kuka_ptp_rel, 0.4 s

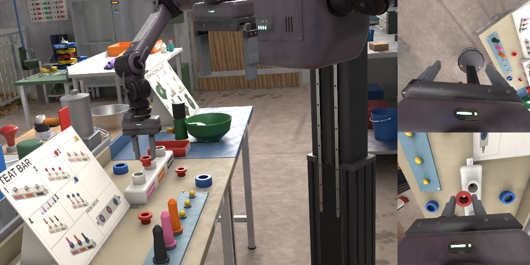R joints 87 96 -125 113 -54 -13 62, 274 -443 138, 0 1 -100, 64 -77 -1, 39. L joints 140 34 -125 105 -78 37 152, 466 181 482, 0 0 -100, 0 -100 0, 110. Torso joints 898. Base. Camera 1075 862 639, -59 -76 -28, -77 63 -9

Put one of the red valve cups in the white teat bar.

R: PTP_REL {A1 -4.01, A2 14.73, A3 3.95, A4 -2.69, A5 0.61, A6 4.00, A7 -16.80}
R: GRIP(33.8)
L: PTP_REL {A1 -0.06, A2 -0.06, A3 -0.05, A4 -0.14, A5 0.02, A6 0.01, A7 -0.08}
